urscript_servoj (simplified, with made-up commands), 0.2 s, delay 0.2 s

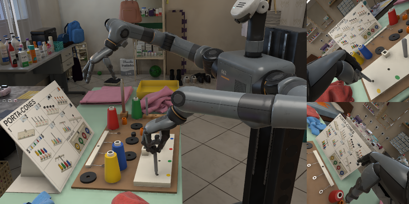R joints 72 87 -48 92 -94 74 -156, 600 -296 272, 0 0 -100, 100 0 0, 96, tips 17 -13 122, 29 106 123, 6 107 125, -18 107 121. L joints 69 87 -62 122 -100 50 -151, 497 129 137, 6 -3 -100, -88 47 -6, 2, tips 17 -39 123, 25 -58 124, 6 -56 124, -13 -42 57. Torso joints 553. Camera 749 888 623, -29 -88 -37, -95 32 -3
right: servoj([1.2520, 1.5187, -0.8433, 1.5998, -1.6395, 1.2961, -2.7192])
right: rq_move(0)
right: set_thumb([0.017, -0.013, 0.122])
right: set_index([0.029, 0.106, 0.123])
right: set_middle([0.006, 0.107, 0.125])
right: set_ring([-0.018, 0.107, 0.121])
left: servoj([1.2042, 1.5249, -1.0880, 2.1285, -1.7420, 0.8753, -2.6269])
left: rq_move(250)
left: set_thumb([0.017, -0.039, 0.123])
left: set_index([0.025, -0.058, 0.124])
left: set_middle([0.006, -0.056, 0.124])
left: set_ring([-0.013, -0.042, 0.057])
set_torso([0.553])

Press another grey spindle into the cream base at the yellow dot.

left: servoj([1.1880, 1.5496, -1.0821, 2.1555, -1.7437, 0.8404, -2.6110])
left: rq_move(254)
left: set_thumb([0.018, -0.051, 0.118])
left: set_index([0.024, -0.052, 0.122])
left: set_middle([0.006, -0.049, 0.121])
left: set_ring([-0.013, -0.041, 0.057])
